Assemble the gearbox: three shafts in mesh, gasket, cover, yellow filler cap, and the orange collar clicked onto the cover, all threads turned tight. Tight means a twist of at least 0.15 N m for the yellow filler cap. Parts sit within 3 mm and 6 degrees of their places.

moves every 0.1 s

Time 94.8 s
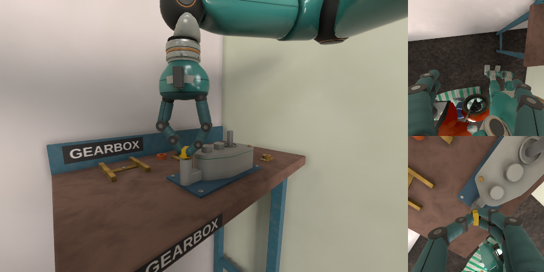C510 R489517323500600499599500483004t500489645i512510646m488510646e563456335 L392452234500600501583500556126t500575645i512426647m488426647e403414163 E466510

R500501500500540501500
R500501500500544500500
R500502500500546500500
R500502500500546500500
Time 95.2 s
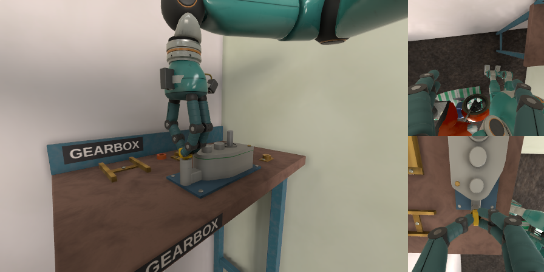C510 R490517323500600499574500433004t500489645i512510646m488510646e563456335 L392452234500600501583500556126t500575645i512426647m488426647e403414163 E466510

R500501500500546501500
R500501500500546501500
R501502500500545500500
R501502500500545500500
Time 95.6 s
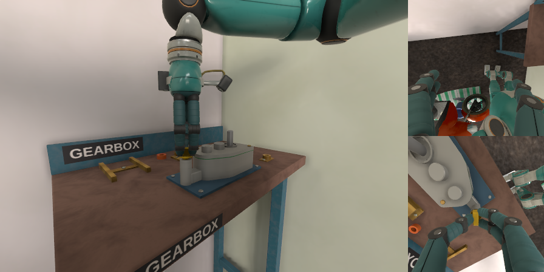C510 R490517322499600500507500400004t500489645i512510646m488510646e564456335 L392452234500600501583500556126t500575645i512426647m488426647e403414163 E466510

R501502500500546500500
R501501500500546500500
R501501500500545500500
R501502500500545500500
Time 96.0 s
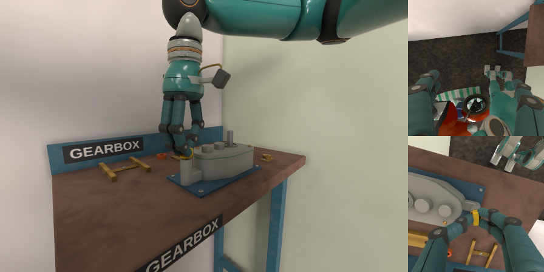C510 R490517322499600500443500418004t500489645i512510646m488510646e564456335 L392452234500600501583500556126t500575645i512426647m488426647e403414163 E466510

R501502500500546500500
R501501500500546500500
R501501500500545500500
R501502499500545500500
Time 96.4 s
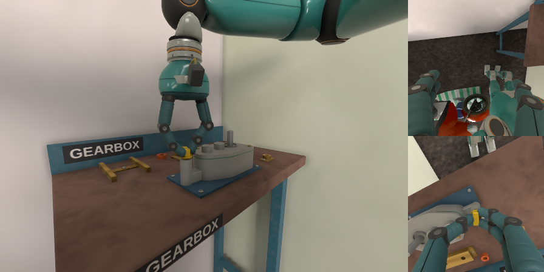C510 R490517322499600501404499472004t500489645i512510646m488510646e564456335 L392452234500600501583500556126t500575645i512426647m488426647e403414163 E466510

R501502499500546500500
R501502499500546500500
R501502499500545500500
R500501499499546500500
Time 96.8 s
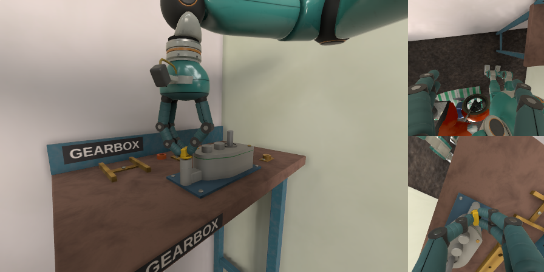C510 R489517322500600501407499538004t500489645i512511646m488510646e563456335 L392452234500600501583500556126t500575645i512426647m488426647e403414163 E466510

R500502499499546500500
R500502499500546500500
R500502499500546500500
R500502499500545500500
